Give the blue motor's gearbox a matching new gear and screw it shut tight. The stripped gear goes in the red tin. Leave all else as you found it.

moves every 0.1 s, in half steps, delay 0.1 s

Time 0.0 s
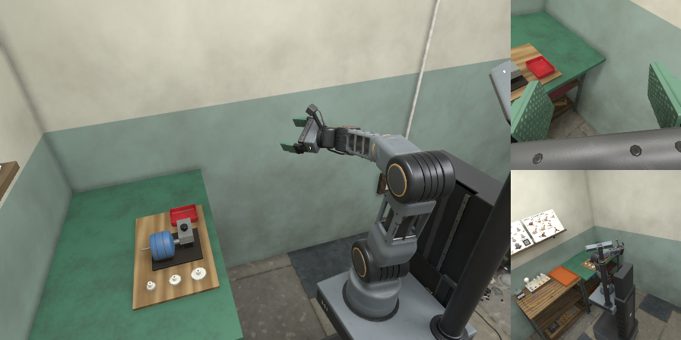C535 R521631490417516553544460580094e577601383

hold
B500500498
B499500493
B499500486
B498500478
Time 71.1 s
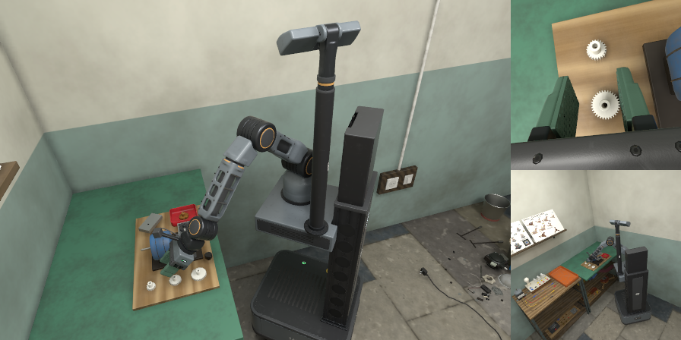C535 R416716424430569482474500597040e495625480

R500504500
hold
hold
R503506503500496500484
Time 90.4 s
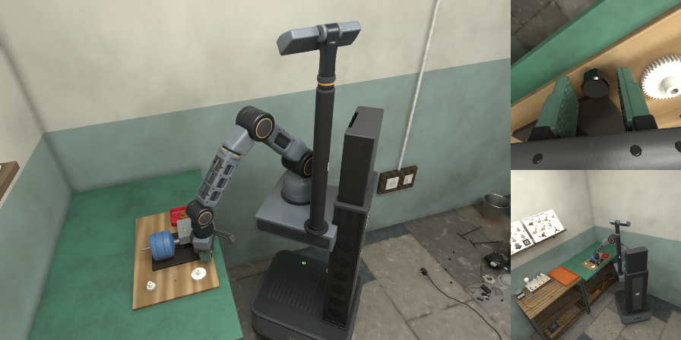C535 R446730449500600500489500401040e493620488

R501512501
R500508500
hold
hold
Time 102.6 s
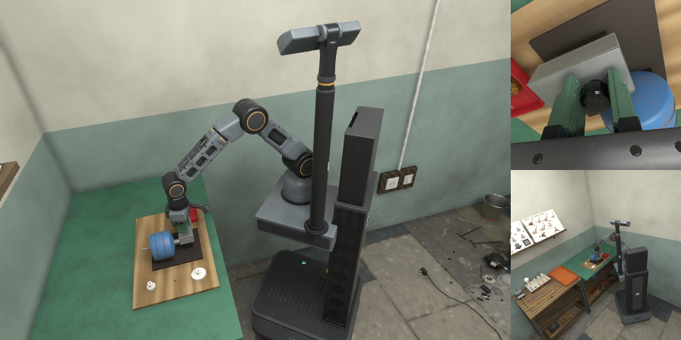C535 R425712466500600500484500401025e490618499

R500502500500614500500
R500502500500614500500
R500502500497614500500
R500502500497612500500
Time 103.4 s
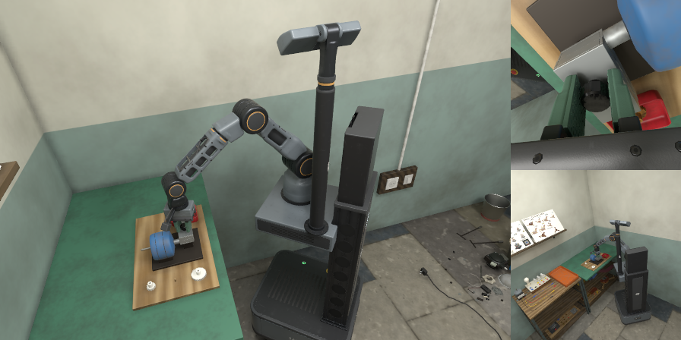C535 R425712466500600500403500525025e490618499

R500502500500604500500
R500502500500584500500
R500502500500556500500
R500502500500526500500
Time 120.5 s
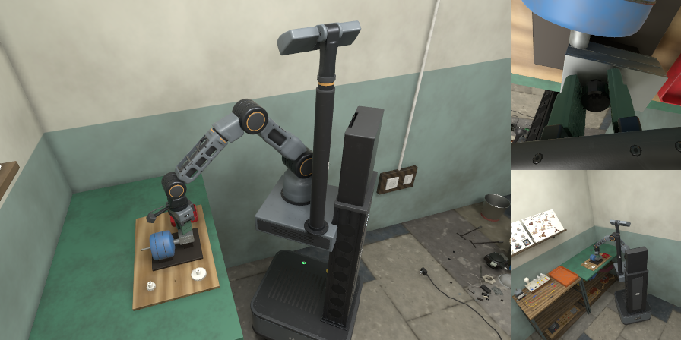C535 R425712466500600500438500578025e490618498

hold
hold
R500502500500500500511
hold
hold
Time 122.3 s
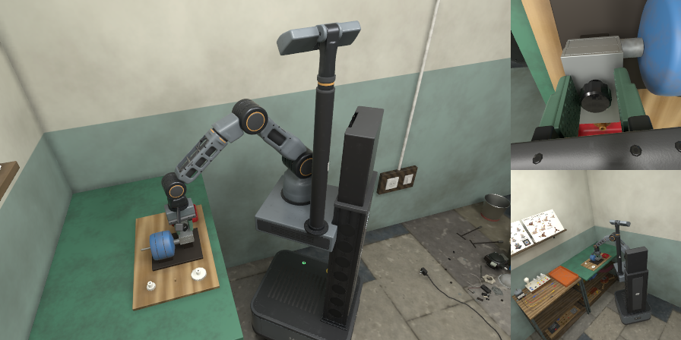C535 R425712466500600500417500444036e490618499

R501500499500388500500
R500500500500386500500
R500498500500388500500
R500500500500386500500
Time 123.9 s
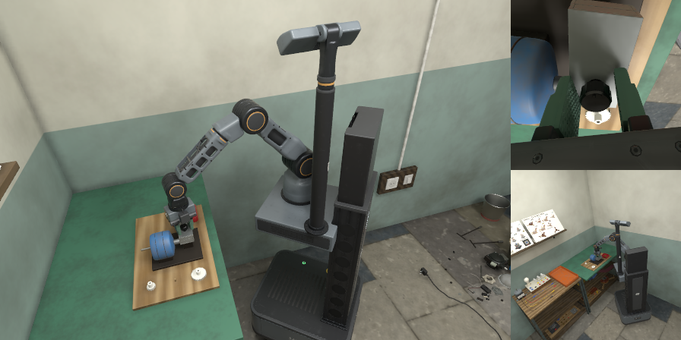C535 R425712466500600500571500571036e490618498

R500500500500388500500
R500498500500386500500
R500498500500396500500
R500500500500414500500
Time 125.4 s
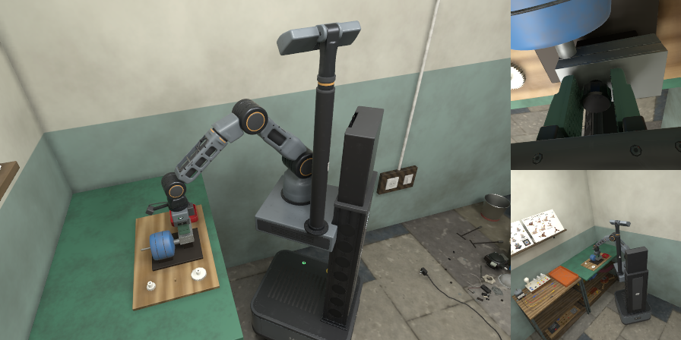C535 R425712466500600500472500596025e489618498

hold
hold
R500500500499514501500
R500500500499540501500
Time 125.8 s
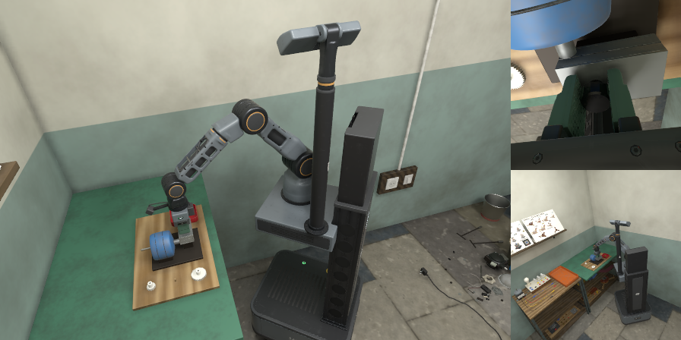C535 R425712466500600500473500596025e489618498

R500500500500568500500
R501500499500592500500
R501500499500604500500
R501500499499608499500
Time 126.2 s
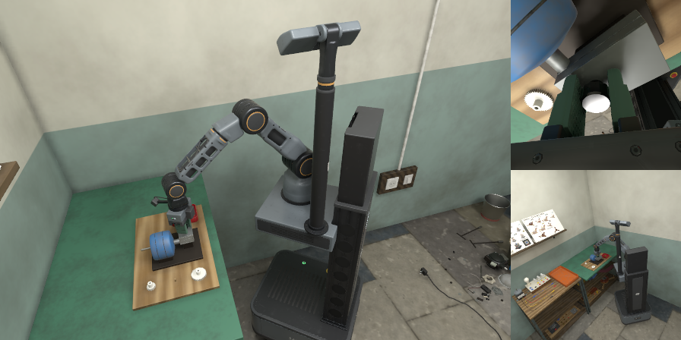C535 R425712466500600500537500593025e490618498

R501500499499608499500
R501500499499610499500
R501500499500610500500
R501500499499608501500
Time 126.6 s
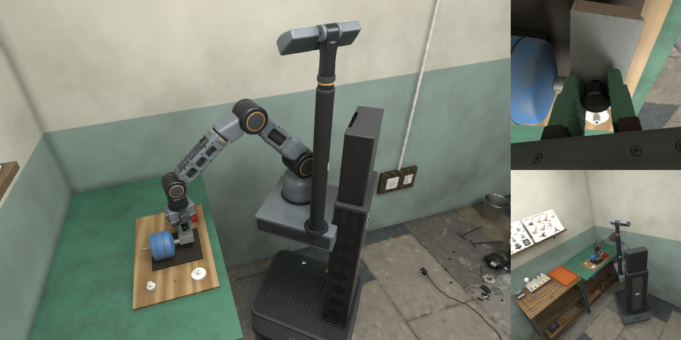C535 R425712466500600501592500539025e490618498

R501500499497608500500
R501500499497608500500
R501500499500610500500
R501500499500608500500
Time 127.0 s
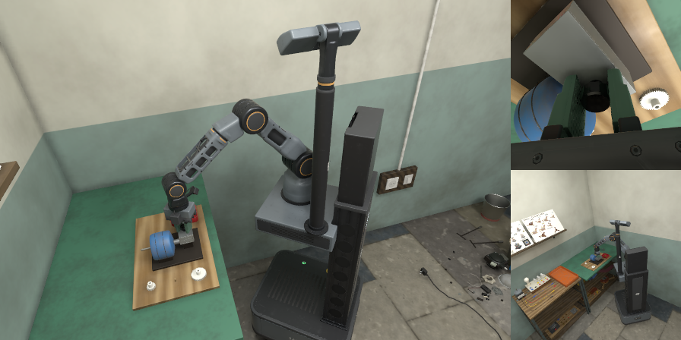C535 R425712466500600500596500470025e490618499

R500500500500608500500
R500500500500610500500
R500500500500608500500
R500500500500610500500
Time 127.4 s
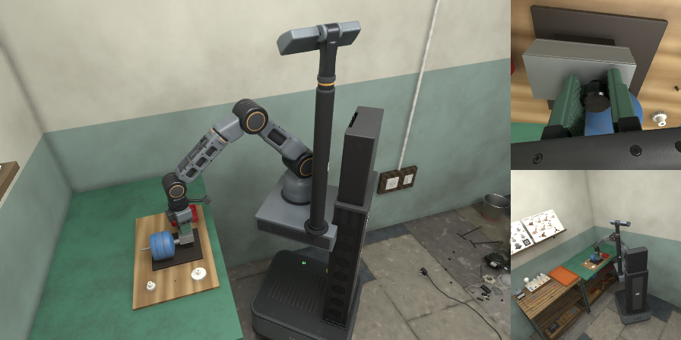C535 R425712466500600500536500407025e490618498

R500500500500608500500
R500500500500608500500
R500500500497608500500
R500500500497610500500
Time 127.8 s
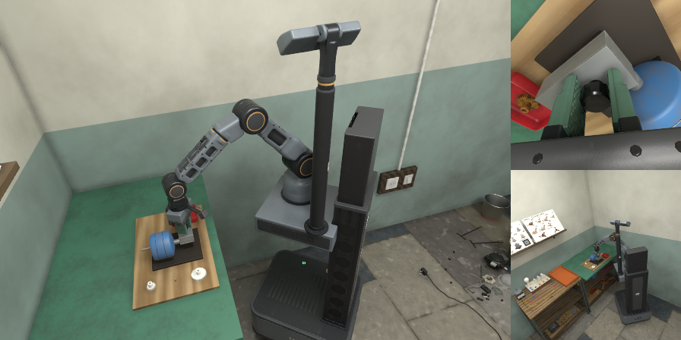C535 R425712466500600501468501405025e490618498

R500500500500610500500
R499502501499608501500
R499502501499608501500
R499502501499608501500
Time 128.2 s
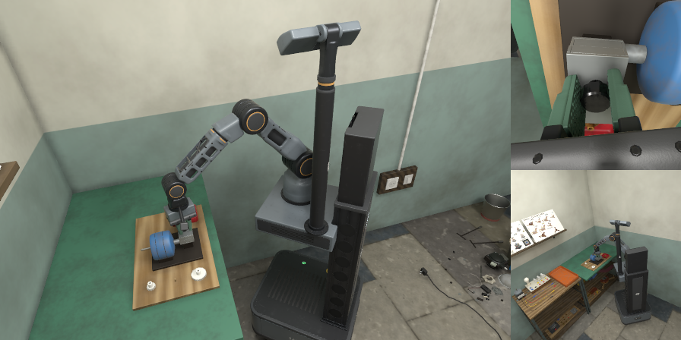C535 R425712466500600501406500466025e489618498

R499502501499610501500
R500502500499610501500
R501502501499600501500
R501502501500584500500
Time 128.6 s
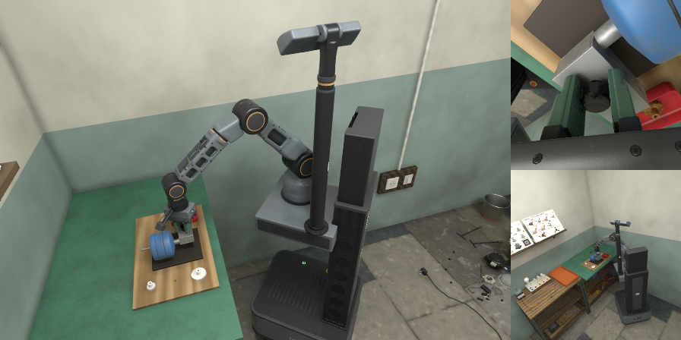C535 R425712466500600500409500541025e490618498

R501502501500558500500
R501502501500528500500
R500502500
hold
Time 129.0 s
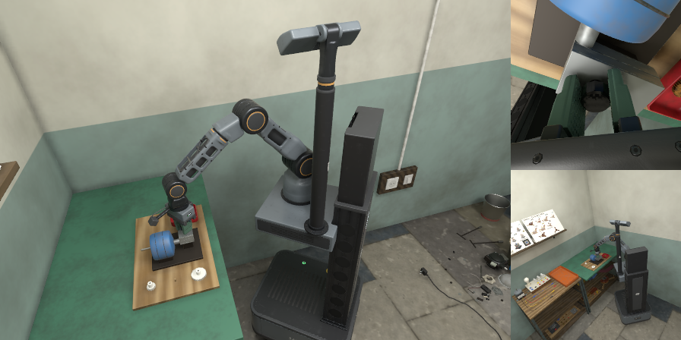C535 R425712466500600500421500562025e490618499

hold
R500500500500504500537
hold
hold
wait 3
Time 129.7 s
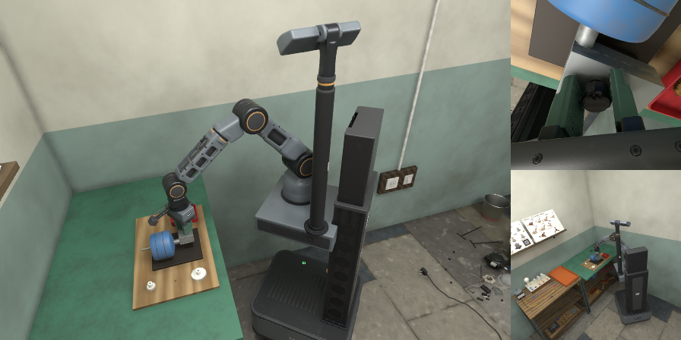C535 R425712466500600500422500563037e490618498

hold
hold
hold
hold
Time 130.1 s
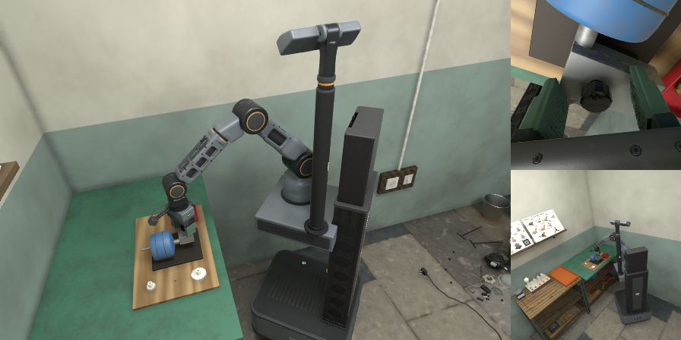C535 R425712466500600500423500563062e490618498

R500490500
R500474500
R504452501499500501500
R509432505496500507500
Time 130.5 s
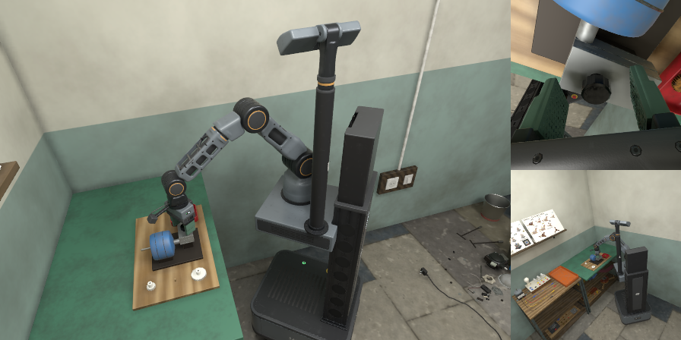C535 R425707466499600500423500563062e492616500

R516432509492500514500
R524446515488500524500
R532460516485500530500
R536464517484500532500
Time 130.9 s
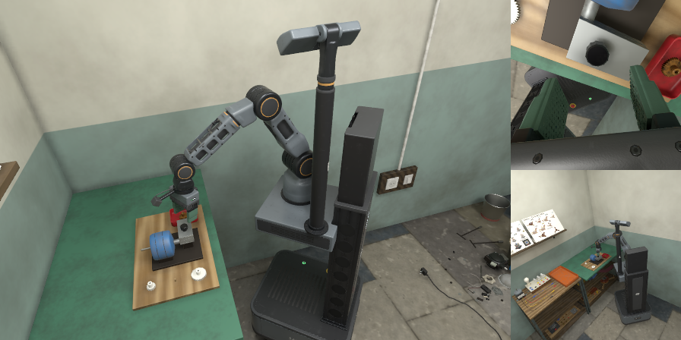C535 R430695468483598492423492564062e505606507

R533468517484500532500
R530470518485500530500
R527472515488500524500
R521478509491500519500
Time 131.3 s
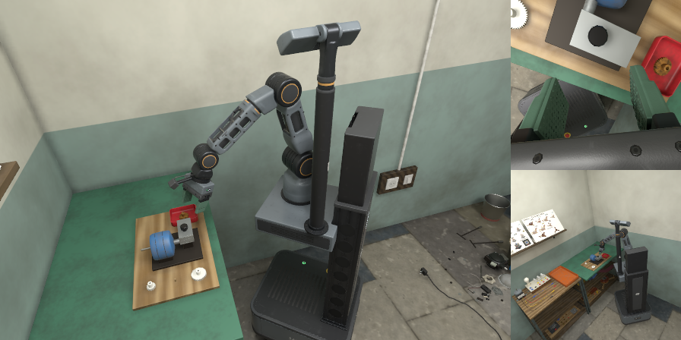C535 R436689471464592482426483565062e518602513

R511488505493500510500
R504496501
hold
hold
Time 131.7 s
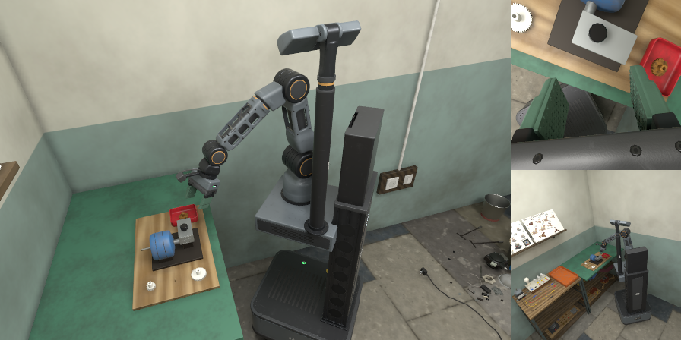C535 R438687472458588479427481565062e525600516

hold
hold
hold
hold
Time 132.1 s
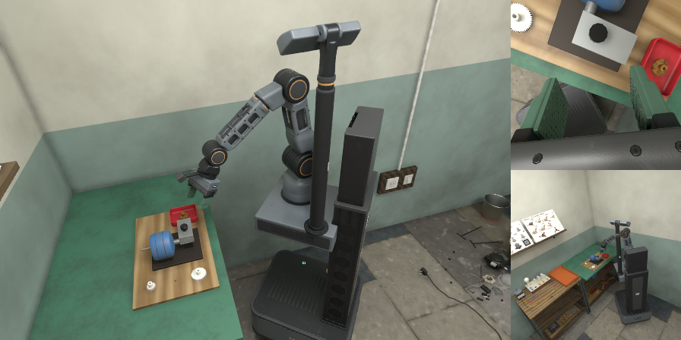C535 R438687472459588479427481565062e525600516

hold
hold
hold
hold
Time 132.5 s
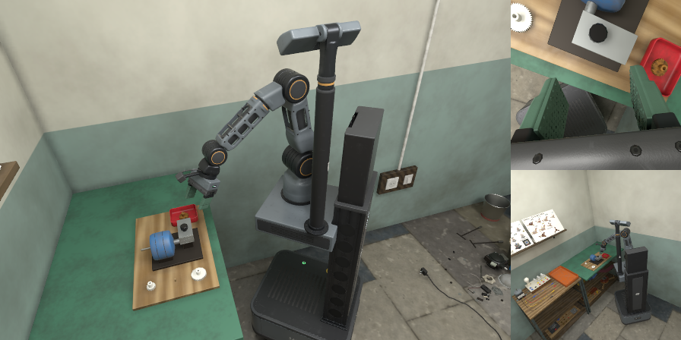C535 R438687472459588479427481565062e525600516

done
